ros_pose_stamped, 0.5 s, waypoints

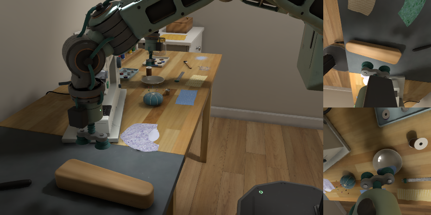R 706 -138 94, 1 21 -98, 0 -98 -21, 0. L 611 548 131, 1 1 -100, 99 -11 1, 40. Camera 324 1017 464, 25 -87 -43, -96 -27 0
right_pose: {position: {x: 0.7061, y: -0.1382, z: 0.0942}, orientation: {x: -0.995, y: -0.002, z: -0.003, w: 0.103}}
right_gripper: {position: 0.0000}
left_pose: {position: {x: 0.6112, y: 0.5475, z: 0.1309}, orientation: {x: 0.744, y: 0.669, z: 0.006, w: 0.001}}
left_gripper: {position: 0.0400}

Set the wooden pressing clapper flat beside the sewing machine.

right_pose: {position: {x: 0.7048, y: -0.1394, z: 0.0737}, orientation: {x: -0.994, y: -0.005, z: -0.001, w: 0.109}}
left_pose: {position: {x: 0.6092, y: 0.5453, z: 0.1053}, orientation: {x: 0.744, y: 0.668, z: 0.006, w: 0.001}}
left_gripper: {position: 0.0000}
